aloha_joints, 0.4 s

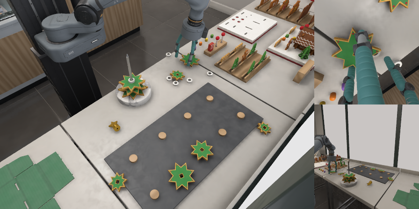R joints -49 7 56 63 -21 80 19, 488 418 22, -11 -6 -99, -1 -100 6, 81. Torso joints 710. Base. Camera 1048 -294 725, -48 42 -77, 69 72 -3
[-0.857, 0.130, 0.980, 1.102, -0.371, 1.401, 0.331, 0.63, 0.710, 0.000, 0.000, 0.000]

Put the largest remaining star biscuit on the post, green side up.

[-0.835, 0.120, 0.879, 1.128, -0.404, 1.490, 0.279, 0.60, 0.710, 0.000, 0.000, 0.000]
